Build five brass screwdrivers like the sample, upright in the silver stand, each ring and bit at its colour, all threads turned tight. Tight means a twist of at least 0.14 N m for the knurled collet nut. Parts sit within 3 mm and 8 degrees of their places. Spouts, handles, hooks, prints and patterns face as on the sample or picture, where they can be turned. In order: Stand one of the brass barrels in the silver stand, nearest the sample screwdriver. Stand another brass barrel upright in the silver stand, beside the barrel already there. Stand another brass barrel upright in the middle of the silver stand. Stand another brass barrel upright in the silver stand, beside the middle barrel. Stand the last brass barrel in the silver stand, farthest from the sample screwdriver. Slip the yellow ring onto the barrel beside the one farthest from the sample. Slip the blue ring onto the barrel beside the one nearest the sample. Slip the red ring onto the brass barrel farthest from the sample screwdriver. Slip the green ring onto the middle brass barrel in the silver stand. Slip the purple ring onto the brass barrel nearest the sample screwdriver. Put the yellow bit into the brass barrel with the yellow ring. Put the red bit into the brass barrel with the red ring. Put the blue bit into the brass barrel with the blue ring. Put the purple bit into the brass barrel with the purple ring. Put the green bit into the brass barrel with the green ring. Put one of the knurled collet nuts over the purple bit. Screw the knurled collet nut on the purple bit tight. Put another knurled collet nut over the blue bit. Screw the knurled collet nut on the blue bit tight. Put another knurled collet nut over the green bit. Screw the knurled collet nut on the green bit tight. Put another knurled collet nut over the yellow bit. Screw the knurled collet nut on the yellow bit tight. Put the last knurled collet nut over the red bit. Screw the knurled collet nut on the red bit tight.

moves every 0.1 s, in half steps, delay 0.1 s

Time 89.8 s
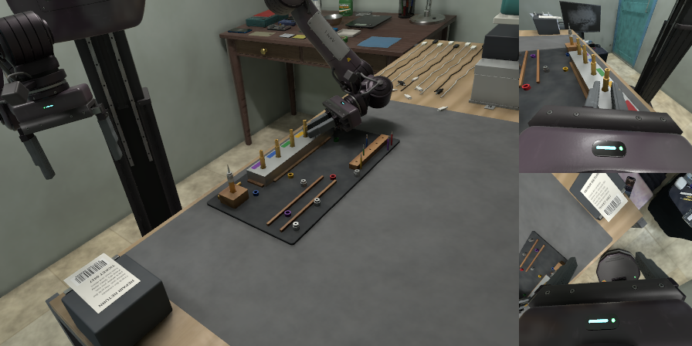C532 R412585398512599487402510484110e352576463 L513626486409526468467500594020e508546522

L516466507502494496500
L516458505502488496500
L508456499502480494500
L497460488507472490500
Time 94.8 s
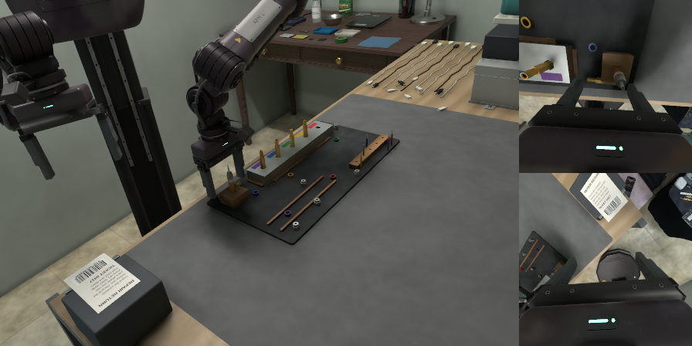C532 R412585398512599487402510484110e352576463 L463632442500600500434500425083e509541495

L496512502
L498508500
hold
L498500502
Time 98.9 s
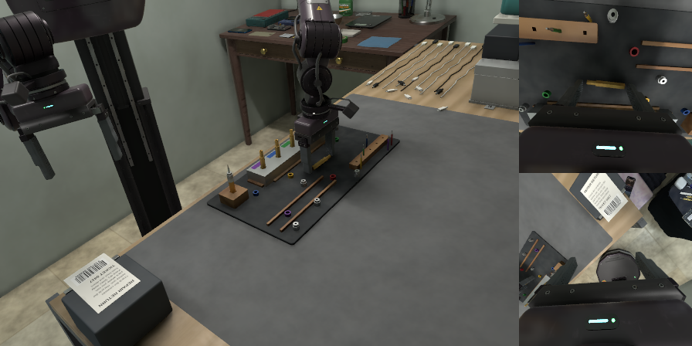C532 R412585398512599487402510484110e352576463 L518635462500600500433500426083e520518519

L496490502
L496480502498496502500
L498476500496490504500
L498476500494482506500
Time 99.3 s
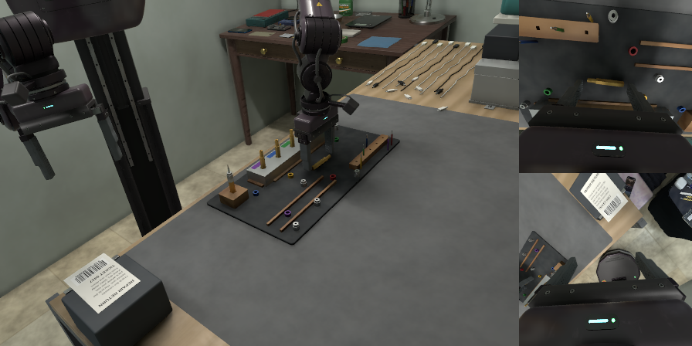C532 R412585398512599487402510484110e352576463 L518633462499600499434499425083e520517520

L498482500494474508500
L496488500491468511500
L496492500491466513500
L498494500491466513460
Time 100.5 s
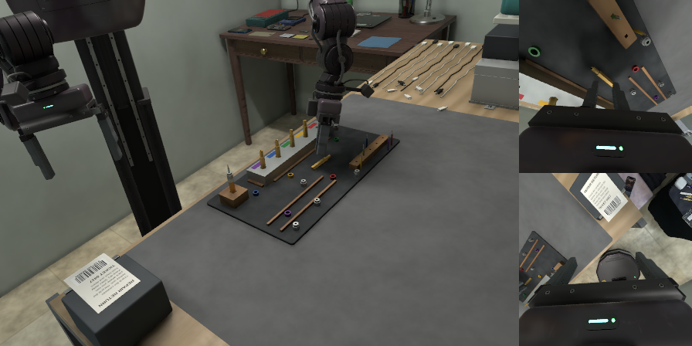C532 R412585398512599487402510484110e352576463 L519628461477594476504476403024e520510531

L502496502499468520500
L502496502499470520500
L500498502499470520500
L500498502499470522500
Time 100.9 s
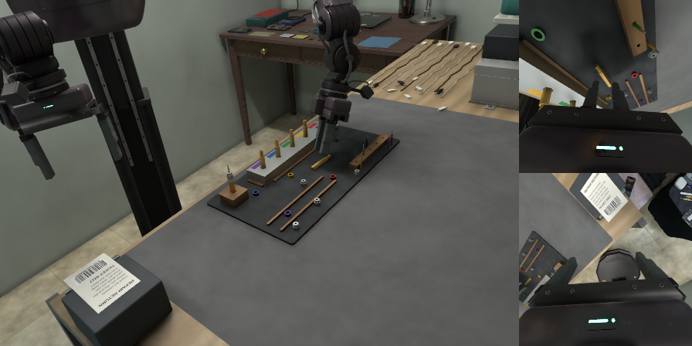C532 R412585398512599487402510484110e352576463 L519628462470590468531478407024e519509532

L498498502499470522500
L498498502501472522500
L498498500501472522500
L498500500500472524500
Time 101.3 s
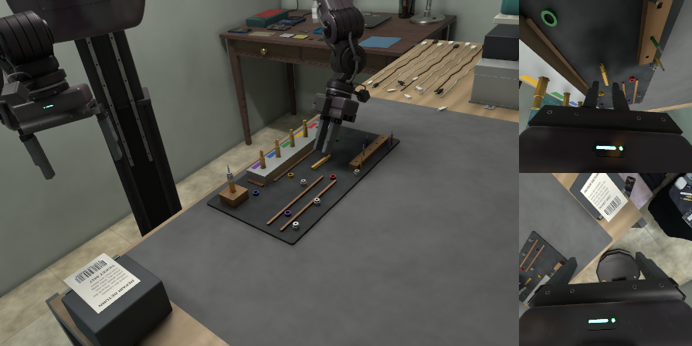C532 R412585398512599487402510484110e352576463 L520627462463584461554485417024e519509532

L498500502502474524500
L498498500503476522500
L496498500501482516500
L498498500501490510500
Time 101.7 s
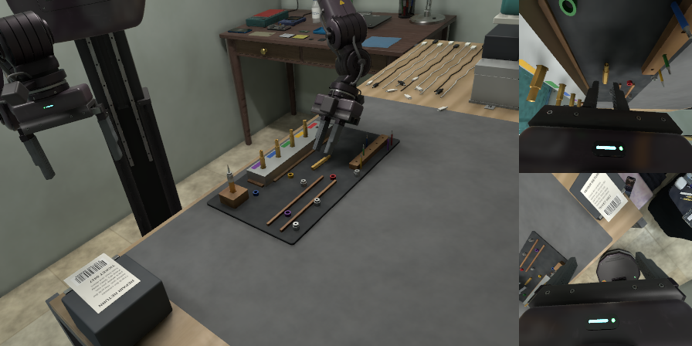C532 R412585398512599487402510484110e352576463 L520628461457578454571498429024e519511532

hold
L498498500500498500500
hold
hold
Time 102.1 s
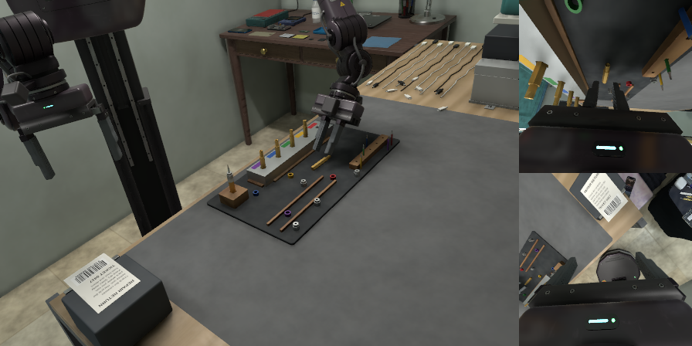C532 R412585398512599487402510484110e352576463 L520628461456576453573501432024e519511532

hold
L496506502500502500500
L496512500500504500500
L496518498
L496522498498502498500
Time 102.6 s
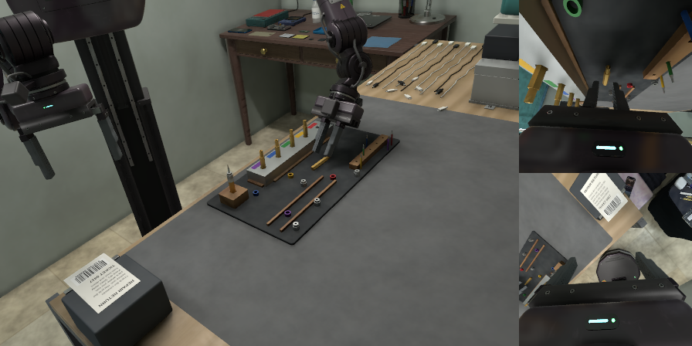C532 R412585398512599487402510484110e352576463 L519629461455577454572501431024e519512531

L496520500
L498512502
L498506502
hold
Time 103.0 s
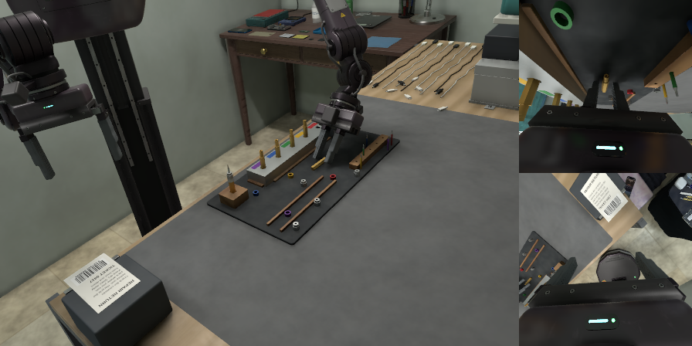C532 R412585398512599487402510484110e352576463 L519634461455576454571500430024e519516529

L496498502
L496498502500500500476
hold
hold
hold
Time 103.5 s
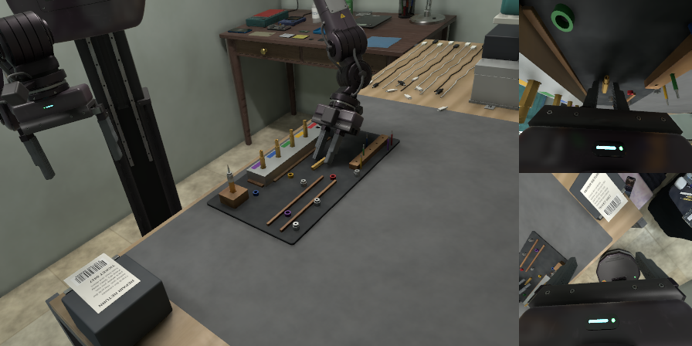C532 R412585398512599487402510484110e352576463 L519634461455576454571500430020e519516529

L500498500500500500500
L498498500
hold
hold
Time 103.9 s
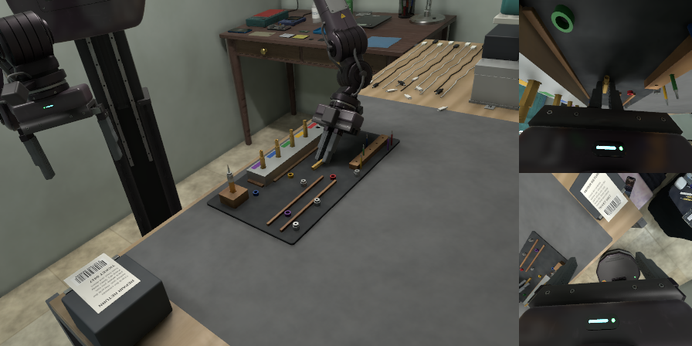C532 R412585398512599487402510484110e352576463 L519634461455576454571500430010e519516529

hold
L498490502
L498480502498502498500
L498470502495506492500
L500466504491510487500
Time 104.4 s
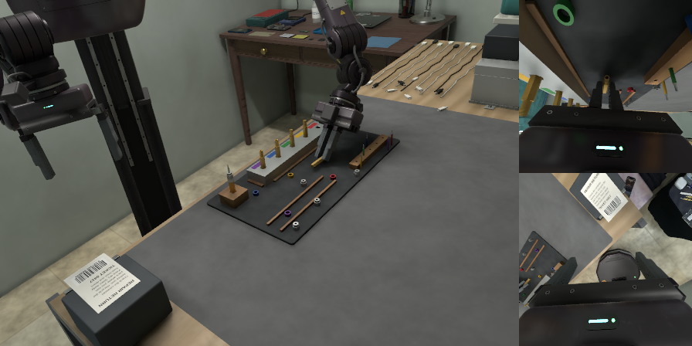C532 R412585398512599487402510484110e352576463 L519631461455577454570498429010e519514530

L500472504487514481500
L500478506485518477500
L499480510484520473500
L501478512484520473500
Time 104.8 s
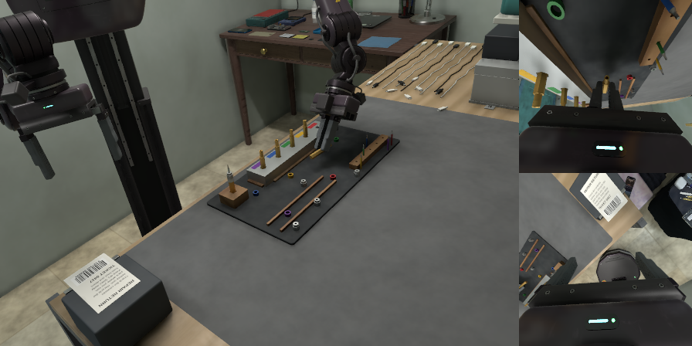C532 R412585398512599487402510484110e352576463 L520626462462578451560481422010e519508534

L499478516484520473500
L499478518486522473500
L499476520486522473500
L499476520486520473500
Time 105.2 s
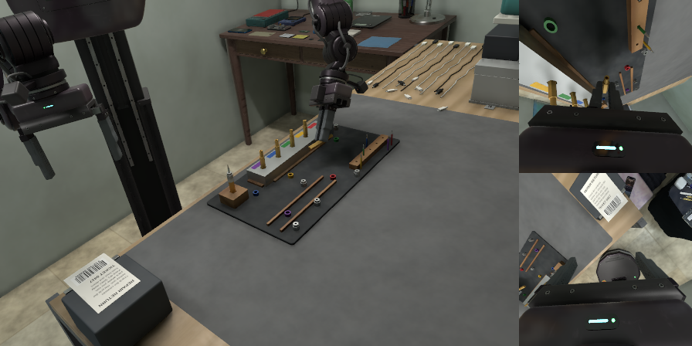C532 R412585398512599487402510484110e352576463 L520621465470579447540460418010e518502538

L498476524488520473500e488474525
L498476526488520471500
L498476526488520471500
L498476528490520471500
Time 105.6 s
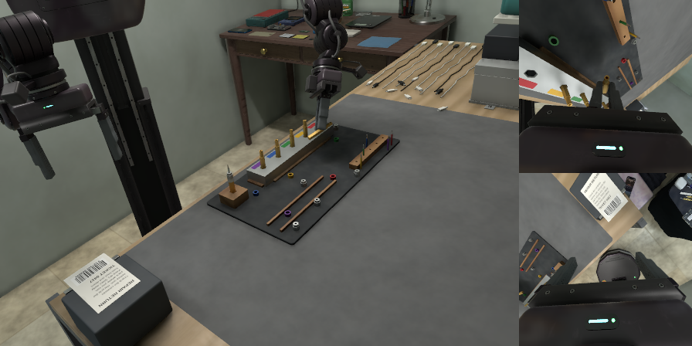C532 R412585398512599487402510484110e352576463 L520616470479580443517446418010e515495544

L498476528490520471500
L498478528490520471500
L496480528490522471500
L498482530492520471500
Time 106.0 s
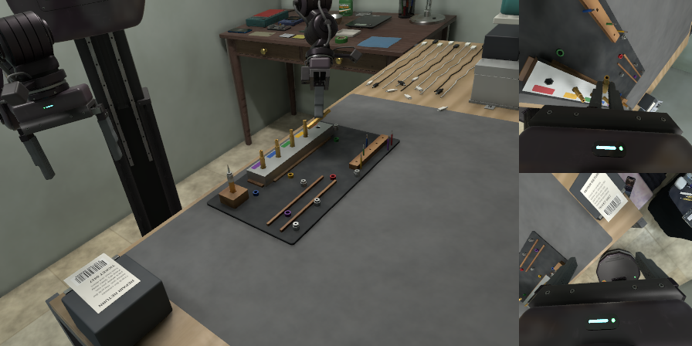C532 R412585398512599487402510484110e352576463 L520612476488579440491439421010e512488547

L498482530492520469500
L498484530494520470500
L498486530494520470500
L498490530494520470500
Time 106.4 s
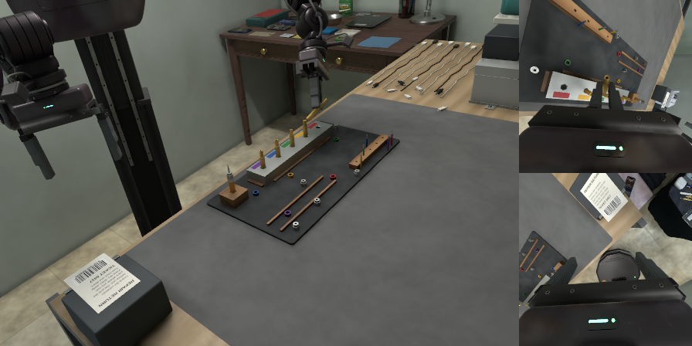C532 R412585398512599487402510484110e352576463 L521608483496577437465440428010e510483549

L498492528494520470500
L498494526494518470500
L498496526496518468500
L498500524496520468500
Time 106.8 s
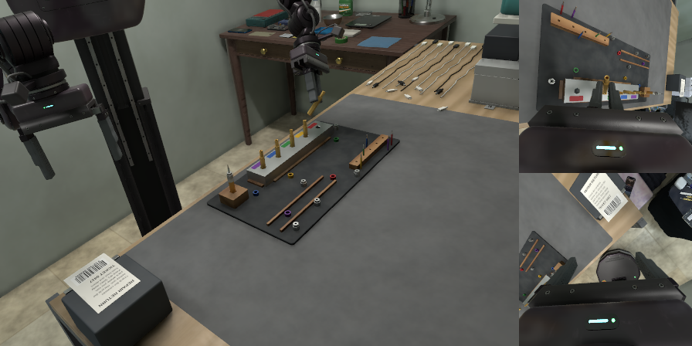C532 R412585398512599487402510484110e352576463 L521607489505575434441448438010e509481549

L498504524498520468500
L499506522498518468500
L499510518498518468500
L499514516498518468500
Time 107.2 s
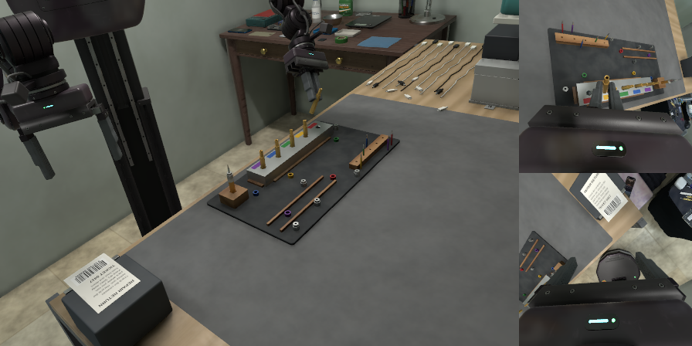C532 R412585398512599487402510484110e352576463 L521608494513571431422465449010e511483548

L499518514500516468500
L499522512500516468500
L499526508500516468500
L500526506502514470500
